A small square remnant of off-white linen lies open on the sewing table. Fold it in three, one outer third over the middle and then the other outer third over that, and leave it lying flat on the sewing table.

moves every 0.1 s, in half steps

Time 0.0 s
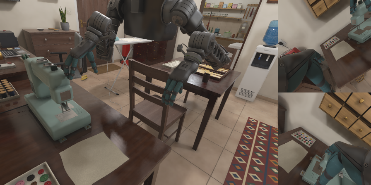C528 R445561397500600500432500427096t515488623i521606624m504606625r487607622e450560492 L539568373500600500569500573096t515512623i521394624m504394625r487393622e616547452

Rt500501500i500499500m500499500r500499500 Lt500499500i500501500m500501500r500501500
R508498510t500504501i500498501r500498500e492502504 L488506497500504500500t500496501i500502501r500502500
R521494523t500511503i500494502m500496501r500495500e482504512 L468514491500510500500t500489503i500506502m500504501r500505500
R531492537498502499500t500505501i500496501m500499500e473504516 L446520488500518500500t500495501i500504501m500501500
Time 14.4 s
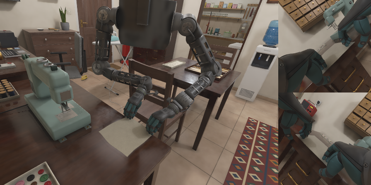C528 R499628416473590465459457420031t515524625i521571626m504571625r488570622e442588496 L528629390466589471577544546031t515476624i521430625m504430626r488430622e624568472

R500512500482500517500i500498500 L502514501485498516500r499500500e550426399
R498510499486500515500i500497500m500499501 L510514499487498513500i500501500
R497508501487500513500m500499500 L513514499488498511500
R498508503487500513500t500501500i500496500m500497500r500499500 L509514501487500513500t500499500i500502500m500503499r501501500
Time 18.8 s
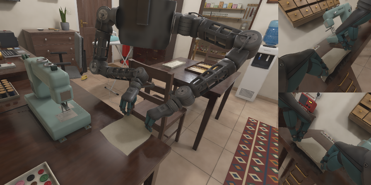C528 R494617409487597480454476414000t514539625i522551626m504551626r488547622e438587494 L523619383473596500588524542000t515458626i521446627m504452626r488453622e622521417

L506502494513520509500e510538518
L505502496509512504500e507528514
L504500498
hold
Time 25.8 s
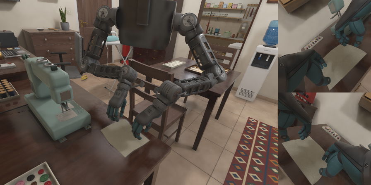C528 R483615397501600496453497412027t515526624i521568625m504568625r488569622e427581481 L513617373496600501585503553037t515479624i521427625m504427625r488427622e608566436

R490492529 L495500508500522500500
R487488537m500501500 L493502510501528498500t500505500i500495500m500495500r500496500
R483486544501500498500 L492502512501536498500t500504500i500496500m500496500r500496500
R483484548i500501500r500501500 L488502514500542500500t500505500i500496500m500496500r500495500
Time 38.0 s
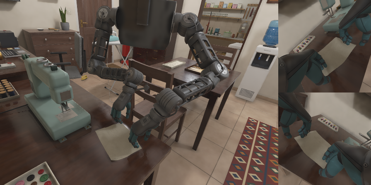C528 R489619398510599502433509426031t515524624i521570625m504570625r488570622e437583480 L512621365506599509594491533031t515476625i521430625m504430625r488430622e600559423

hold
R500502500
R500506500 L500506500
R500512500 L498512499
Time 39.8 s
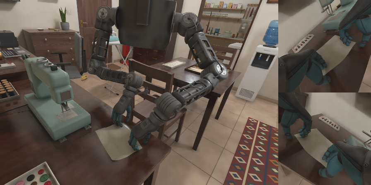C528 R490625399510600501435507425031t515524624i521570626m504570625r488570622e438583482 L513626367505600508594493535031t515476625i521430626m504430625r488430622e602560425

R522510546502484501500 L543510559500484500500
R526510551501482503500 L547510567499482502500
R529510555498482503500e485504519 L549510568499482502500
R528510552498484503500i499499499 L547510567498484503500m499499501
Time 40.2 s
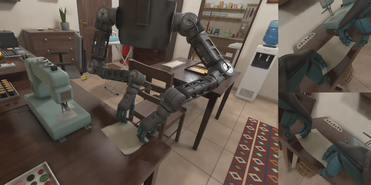C528 R495625408507600500444504417032t515524624i522570626m504571625r488570622e435584486 L521626378502600506589496546032t515476625i521429626m504429625r488430622e616559434

R522510546498484503500m500500501 L541510561498484503500
R518510538497488505500 L533510548497488505500i499501500m500500501
R513512528495492508500m500499501 L523512534495492508500
R510516521483496518500 L515516522483496518500m500501501
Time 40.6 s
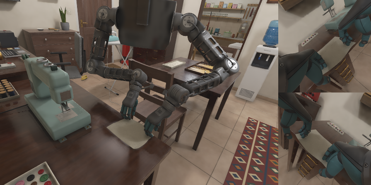C528 R499625414502600496452498412031t515524624i521569625m504571625r488570622e434585489 L528627387496600501584503554032t515476625i520430626m504428625r488430622e625556443

R509520515469498530500 L511520517469498530500m500501501
R509524515458500539500m500499501 L509522515458500539500i501501500m500501501
R507526514451500545500i500501500r500497500e530502491 L507526512451500545500t500499500m500501501
R505524511453500543500t500505499i500498500m500498499r500495500e535500487 L503524509454502544500
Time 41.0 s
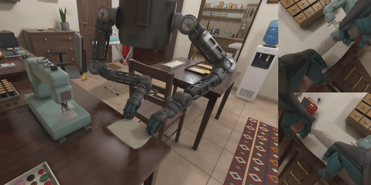C528 R500628415475591467458459419032t515524624i521570625m504572626r488570622e439586488 L528629388469591472578541548031t515476625i521431626m504430626r488430622e630560458

R501522506459500537500t501508499i500496500m500496499 L502522508460502539500t500498500i500502500m500502500r500505500
R499516502466500530500t501509498i500494499m500496498e534504503 L499518504467500531500r500502500
R496510499476500522500t500504499i500496499e527506513 L496514502476500522500m500503499r500505500
R496504499488500511500t500502500i500496500m500498500r500498500e515504510 L496506499486500510500t500495499i500504499m500504499r500505500
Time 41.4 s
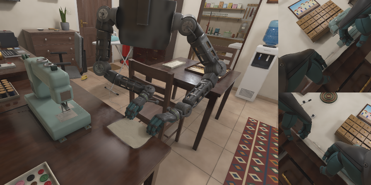C528 R499630415456571446471431433021t516532623i521569625m504569624r488565622e446586488 L528631388449571452564569534029t515474625i521430626m504432626r488433622e625567469

R495500497i500496500 L494500498t501492498i500506499m500504499
R494494494t500502500 L494494498t501491498i500507499
R494492494t499499501i500497500m500496500r500496500 L494490498t500495499r500502500
R496490495503500499500t499500501i500497500m500496500 L497490498503500499500t499500501i500504500m500505500r500502500
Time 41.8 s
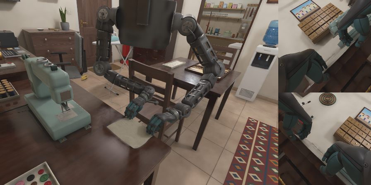C528 R498629414455570445472430434018t516533623i521565625m504567625r488563622e445586488 L527630388448570450564570532015t516466623i521436625m504435625r488438622e625568469

R498490496504500498500t499500501i500497500m500496500r500495500 L497490498504500498500i500503500r500505500
R499490494504500498500t500502500i500496500m500496500r500496500 L495490497502500497500t500500501i500503500m500505500
R499490494502500497500t500503500i500496500m500496500r500495500 L495490497502500497500t500498500i500504500m500505500r500506500
R498492496502500497500t500503500i500496500m500496500r500495500 L497492498502500497500t500497500m500505500r500506500
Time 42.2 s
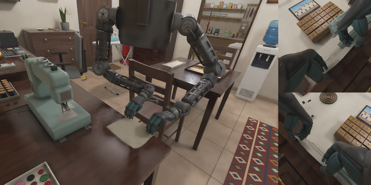C528 R498627413456572447471432432012t515534624i521561625m504561625r488557622e444586488 L526628387450572452565568534011t515467624i521440625m504441625r488443622e625567469

R499494497t500503500i500496500m500496500r500495500 L498494496t500497500i500503500m500505500r500506500
Rt500503500i500496500m500496500r500495500 L498496499501500498500t500497500i500504500m500505500r500506499
R498498499504500498500t500503500i500496500m500496500r500495500 L498496499504500498500t500501500m500505500r500506499
R496486495512500489500t500503500i500496500m500495500r500494500 L498486496511498491500i500504500m500505500
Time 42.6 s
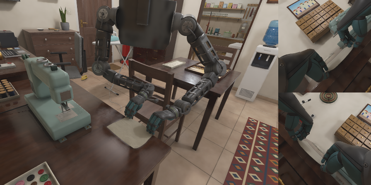C528 R498626413457574448470434431004t515537624i521556625m504556625r488551622e443586488 L526627387451574453566566535004t515464624i521444625m504447625r488451621e626566468

R494476494519500482500t500504500i500496500m500495500 L494474494518498483500i500504500m500505500
R494480494515500488500t500504500i500496500m500495500 L496480495514500485500i500504500m500505500
R499492497505500496500t500504500i500495500m500495500 Li500504500
R502500501t500505500i500494499m500494500 Li500505500
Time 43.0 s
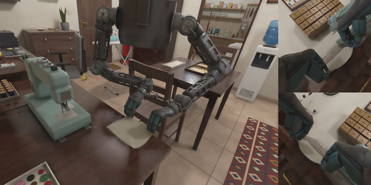C528 R497622412464582455465443425000t515538625i521553626m504552626r488547622e440586489 L525624386458582460572556541000t515466624i521449625m504453626r488453621e628563464

Rt500507499i500493498 Li500505499
Rt500506499i500496499m500498499 Lt500496499i500502499m501501499
Rt501512497i500493498m501497498 Lt500491498i500503499m501502499
Rt501514495i499493497m501495497 Lt501486496i499504498m501504498
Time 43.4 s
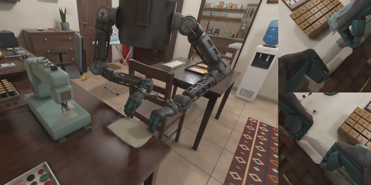C528 R497623412464582455465443426000t515541625i521549625m504550626r488547622e440586489 L525624386458582460572557541000t515467624i521452625m504453625r488453621e628563464

Rt501514495i499492497 L498500499
Li499506497
hold
hold
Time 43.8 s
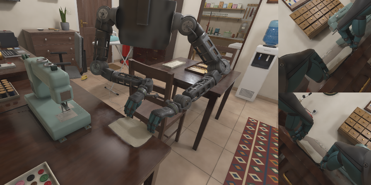C528 R497623412464582455465443426000t515542625i521549625m504550626r488547622e440586489 L525624386458582460572557541000t515465624i520450625m505453626r488453621e628563464

Li500506498
R495494497505500496500 L498494496505500496500
R487476487517500485500 L490476486517500485500
R479464474529500474500 L480462475528500475500
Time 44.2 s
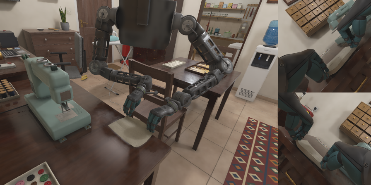C528 R496620411470588462461453421000t515542625i521549625m504550626r488547622e439586489 L523621385464588468575548545000t515465624i521450625m505453626r488453621e629561460

R471460464534500470500 L474460466533498469500
R472468467528500475500e474492488 L477468470529500471500
R484482485514500485500 L485482486
L497496498505500496500
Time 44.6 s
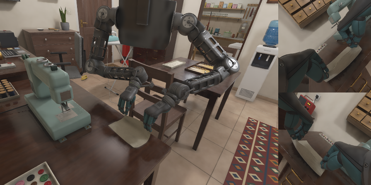C528 R492614406485596477455473415000t515542625i521549625m504550626r488547622e434584487 L520615380478596482581528551000t515465624i521450625m505453626r488453621e626556444

hold
hold
hold
hold
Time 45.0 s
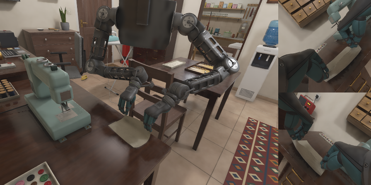C528 R492614406485596477455473415000t514542625i521549625m504550626r488547622e434584487 L520616380479596483581527552000t515465624i521450625m505453626r488453621e626556444

hold
hold
L500500500
hold
hold
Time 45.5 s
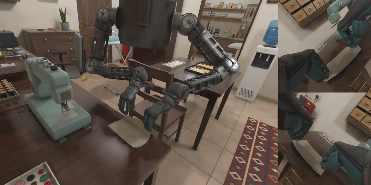C528 R492615406485596477455473415000t514542625i521549625m504550626r488547622e434584487 L520616380478596483581528551000t515465624i521450625m505453626r488453621e626556444

hold
hold
R487492487512500489500 L485492483512500489500
R475486472526500479500 L470486466524500478500
R464486460528500475500 L461484453528500473500
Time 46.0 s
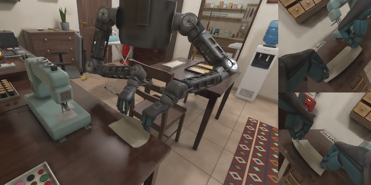C528 R490613404492599486453484413000t514542625i521549625m504550626r488547622e433584486 L517615377486599491583516553000t515465624i521450625m505453626r488453621e621556437

R463492459528500475500 L464492457528500473500
R466502464529500474500 L468502465529500474500
R466508464529500474500 L468508465529500474500
R468514462528500473500e492490476 L469514463528500473500
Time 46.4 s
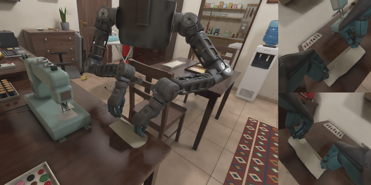C528 R483613396512599508453512413000t514542625i521549625m504550627r488547622e431582483 L510615370506599513584488554000t515465624i521450625m505453626r488453621e603557423

R472520467528500473500e492488473 L470518466528498473500
R476528475529500474500e482482469 L474526474528498473500
R480532480528500475500e485480468 L481530478526500474500
R482536483528500475500e496486473 L486536481526500474500
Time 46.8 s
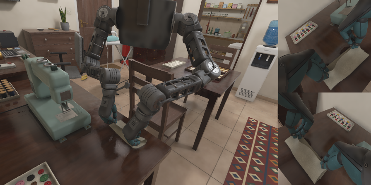C528 R478619391531591528458539418000t514542625i521549625m504550627r488547622e428579476 L505620364525591534578461548000t515465624i521450626m505453626r488453621e582555414

R491536489525500476500e498488477 L490534486525500476500t501489497
R494522491514500485500t502509496i499496498m500497497r500502500e495490482 L492522490514500485500t501491498i499504498m500501498r500498501
R489506491502500497500t501502498i500501499m500502498r500506500 L494506491502500497500t500497499i500497499m499494499r500492501
R491500492495500504500t501494500i500504499m500508499r500513501 L497500491495500504500t500500501i500493500m499489500r500489501
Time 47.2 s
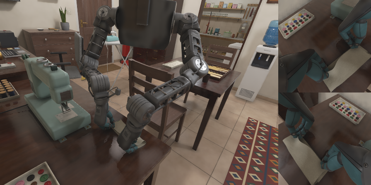C528 R476623389541583538463553424000t514541624i521549625m504551625r488549622e428577473 L503624363535583544574447542000t515463624i521448626m504450626r488451622e568552411

R491498492493500507500t501497500i500507501m500506500r500508500 L496496488491500506500t500503501i500492500m500489500r500493499
R491494492489500509500t501492500i500512500m500510500r500508499 L493496488490500508500t500506501i500491500m500490500r500492500
R492494495488500511500t501496500i500509500m500504500r500504499 L492496490488500511500i500494500r500493500
R494498498488500511500t500493500i500509500m500507500r500507500 L496498495488500511500t500505500i500495500m500496500r500493500
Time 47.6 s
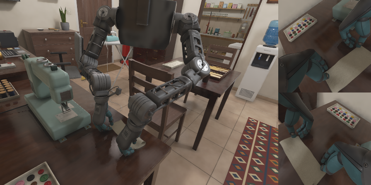C528 R474622387535588532460545420010t515534624i521559625m504560625r488559621e426577473 L501623360529588537577455546014t515467625i521439625m504438625r488440622e571553411

R502498501488500511500t500495500 L502498501488500511500t500504500i500496500m500496500r500494500
R511488505485498512500t500495500i500505500m500505500r500505500 L505490511487502516500
R524480511481496514500t500495500i500504500m500504500r500505500 L509482523485504519500t500505500i500496500m500496500r500495500
R540488519473492518500t500495500i500505500m500505500r500505500 L516490542479508525500i500496500m500496500
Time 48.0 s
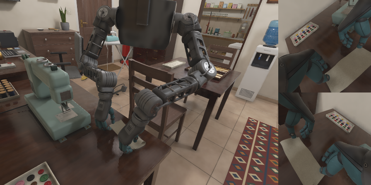C528 R475620387526594522457531415022t515529624i521565625m504565625r488566622e426577475 L502621361520594528581469549022t515472625i521435625m504434625r488433622e582556414

R551502524467488524500t500495500i500505500m500505500r500505500 L517502554475512531500t500505500i500495500m500495500r500496500
R553508525467488524500t500495500i500504500m500504500r500504500 L518510557475512531500t500504500i500496500r500496500
R544508520471490522500 L512512547477510528500
R522514510480494516500 L506514523483506518500
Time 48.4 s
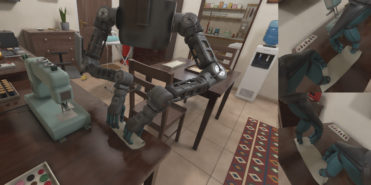C528 R485621391508600501462504408032t515523624i521570625m504571625r488571622e428580480 L505623372500600508589496546032t515477624i521429625m504429625r488428622e601561426

R508520503490498508500 L502518508491502511500
R500522500495500504500 L500520500494500506500
R500518500496500502500 L500520500498500503500
R500506500 L500508500
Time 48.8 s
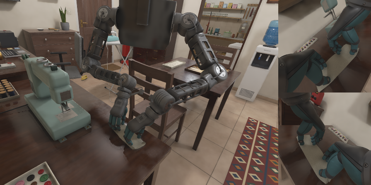C528 R486625391503600495463496407033t514522624i521571625m504571625r488572622e428581481 L505626372494600503589504545033t515477624i521429625m504429625r488428622e603563429

R499496502t501497500i500503500m500503500r500503500 L500494500t500503500i500497500m500497500r500498500
R499480502 L500478500t500503500
R499466502t501495500i500505500m500505500r500505500e494494491 L503464499t500505500i500495500m500495500r500495500
R497460501m500504500e492492490 L501460498m500496500
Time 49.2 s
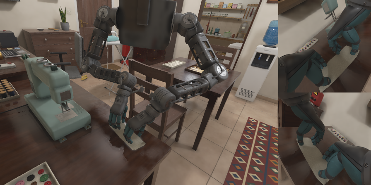C528 R486621392503600495463496407039t515519624i521574625m504574625r488575622e428581481 L505622372494600503589504545039t515480624i521426625m504426625r488426622e604562428

R497462501e494494491 L502464497
R499478502t500499500i500501500 L503478499
L502492501
R500500500
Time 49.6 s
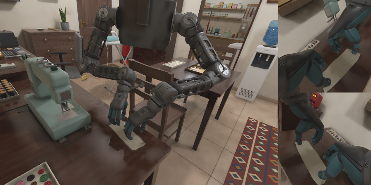C528 R486616392503600495463496407044t515517624i521576625m504577625r488577622e427580480 L506617372494600503589504545044t515482624i521424625m504423625r488423622e606560428

hold
hold
hold
R507500519504508498500 L516500501503500495500
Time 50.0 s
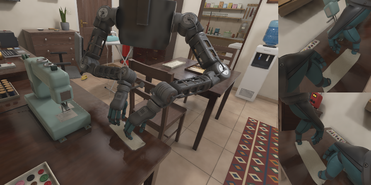C528 R486616392503600495463496407044t515517624i521576625m504577625r488577622e427580479 L505617372494600503589504545044t515482624i521424625m504423625r488423622e606560428

R512498537509514494500 L533500500507498490500
R521498552514520490500 L549500501509498487500
R522500558518522488500 L554500502513498484500
R519502551514520490500 L547502502512498486500
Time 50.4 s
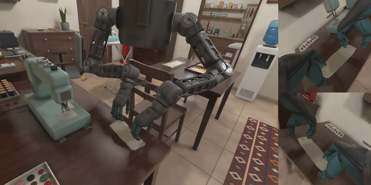C528 R490616402510599503450508413044t515517624i521576625m504577625r488577622e432583484 L515617373503599510589492546044t515482624i521424625m504423625r488423622e609557427

R512506537510514492500 L533506500507498490500
R503514517505508496500 L514514497503500495500
R496522499 L501520496
R491524489502500501500e493498496 L494522494
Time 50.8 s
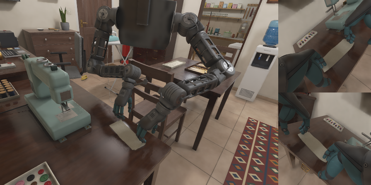C528 R491619407514599507445513418044t515517624i521576625m504577625r488577622e434584487 L519620372508599513588487546044t515482624i521424625m504423625r488423622e610557427

R489524488e492496495 L493524493
R491522489 L493522493
R494518494 L496518495
R498514496 L497516498
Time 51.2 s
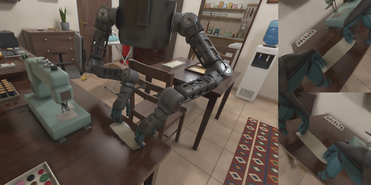C528 R489623405514599507445514418044t515517624i521576625m504577625r488577622e433584486 L518624371508599513588487546044t515482624i521424625m504423625r488423622e607558427

R498512499 L498512496
L499506497
R500504500
R502498501 L503496502
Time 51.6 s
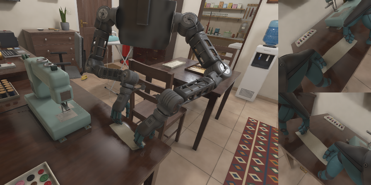C528 R489624404513599507445513418043t515517624i521575625m504575624r488577622e433584487 L518626371508599513588487546043t515482624i521424625m504425625r488423622e606559427

R501490503i500502500m500503502 L502488501m500497501
R502476501i500501500 L502476501
R500466500m500501500 L502466501
R502458501m500499499 L503460502m500501500
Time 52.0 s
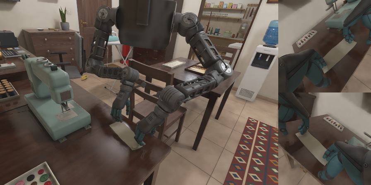C528 R489620405514599507445514418045t515517624i521577625m504578626r488577622e433584486 L518621371508599513588487546045t515483624i521424625m504422625r488423622e608558426

R503456502 L502456504501500498500m500501500
R503462502 L502462504
R502470501 L502472501
R499484502 L502484501
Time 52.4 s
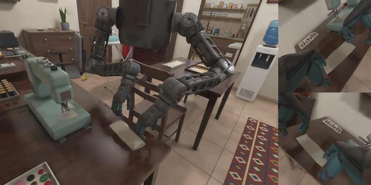C528 R490612405514599507445514418045t515517624i521577625m504577625r488577622e434583484 L519613371509599513588486546044t515483624i521424625m504423625r488423622e610555425

hold
hold
hold
R500490514499498502500t500499500i500501500m500501500r500502500e489498502 L514488504496498502500t500502500i500498500m500499500r500499500
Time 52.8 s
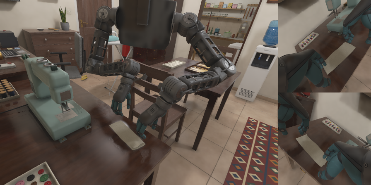C528 R490611406514599507445514418045t515517624i521577625m504577625r488577622e433583484 L519612372508599513588487546044t515483624i521424625m504423625r488423622e610555425

R500478529495496504500t500496500i500504500m500504500r500504500 L529476510495496504500t500504500i500496500m500496500r500496500
R499466545493494507500 L546466518493494507500
R497460555492492509500t500494500i500505500m500505500r500505500 L555458522492492509500t500505500i500495500m500495500r500495500
R495456559492492509500t500496500 L559452522492492509500
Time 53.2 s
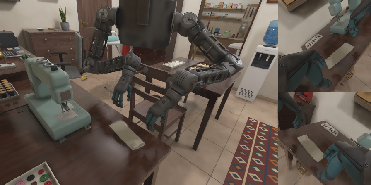C528 R489603416508600502449506414054t515512624i521582625m504582625r488582622e429583487 L529603375502600507586494551054t514487624i521419625m504419625r488418622e621550431

R496458557492492509500t500496500i500504500m500504500r500504500 L558454521493492510500t500505500i500496500m500496500r500496500
R496464546493492507500 L548462517495494508500
R499474535495494504500 L536472514495496504500
R497486519498498503500 L517486507
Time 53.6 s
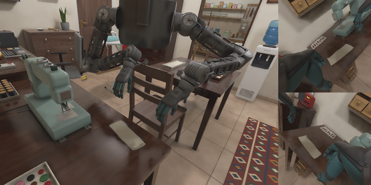C528 R488596425504600497453499412060t515509624i521585625m504585625r488585622e426583491 L538596378498600503584501554061t514491624i521416625m504416625r488415622e634540439

L504496501500498500500
hold
hold
hold
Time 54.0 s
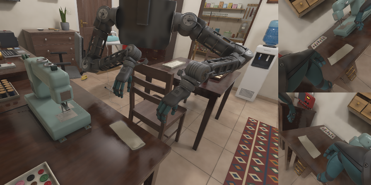C528 R488596425503600497453499412060t515509624i521585625m504585625r488585622e426583491 L538596378497600503584501555061t514491624i521416625m504415625r488415622e634539439

hold
hold
hold
hold
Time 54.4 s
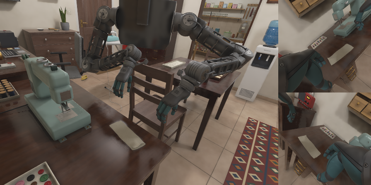C528 R488596425503600497453499412060t515509624i521585625m504585625r488585622e426583491 L538596378498600503584500555061t514491624i521416625m504415625r488415622e634539439

hold
hold
hold
hold
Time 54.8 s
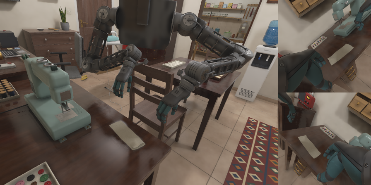C528 R488596425503600497453499412060t515509624i521585625m504585625r488585622e426583491 L538596378498600503584500555061t514491624i521416625m504415625r488415622e634539439

done
